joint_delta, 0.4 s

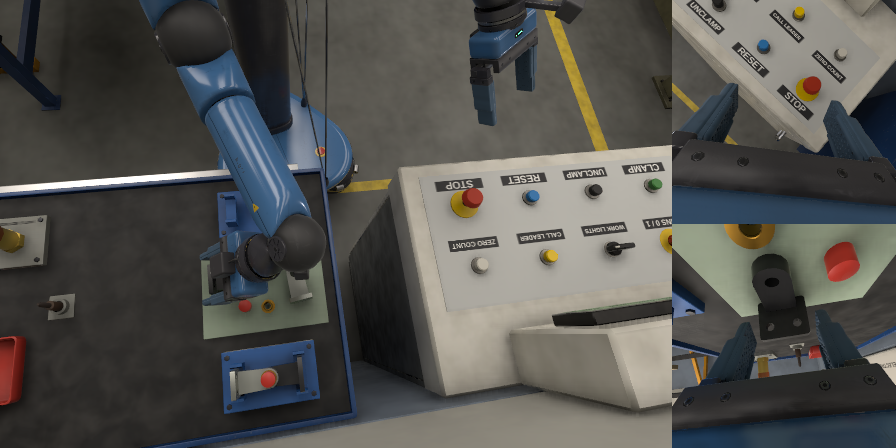R joints -5 32 59 -39 -102 104, 584 -307 44, -15 -63 -76, 97 -23 0, 66. L joints -4 0 132 -15 -95 -163, 511 243 193, 61 22 -76, 34 -94 0, 94. Torso joints 835. Base. Camera 721 -206 676, -23 20 -95, 39 92 10

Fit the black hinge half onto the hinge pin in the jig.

R502503487502508504460 B500500500
